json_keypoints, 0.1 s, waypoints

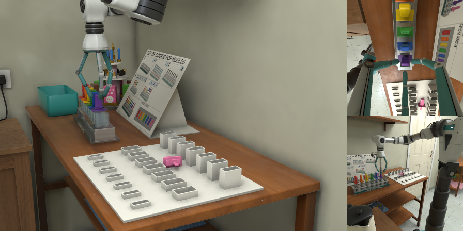R 483 -317 149, -4 -2 -100, -5 -100 3, 38, tips 0 -25 199, 22 13 199, -22 13 200. Base. Camera -843 -681 419, 97 8 -25, 8 -100 0
{"arm": {"points": [486.7, -314.4, 269.2, 484.0, -288.6, 148.6, 481.0, -346.0, 150.1], "thumb": [0.0, -25.3, 199.4], "index": [21.9, 12.5, 199.1], "middle": [-21.6, 12.5, 199.6]}, "base": [0.0, 0.0, 0.000]}

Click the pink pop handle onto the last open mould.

{"arm": {"points": [450.4, -320.0, 298.2, 457.0, -293.9, 177.3, 435.5, -351.4, 179.4], "thumb": [0.0, -26.3, 199.5], "index": [23.8, 13.5, 199.1], "middle": [-23.6, 13.5, 199.6]}, "base": [-0.2, 0.0, 0.000]}
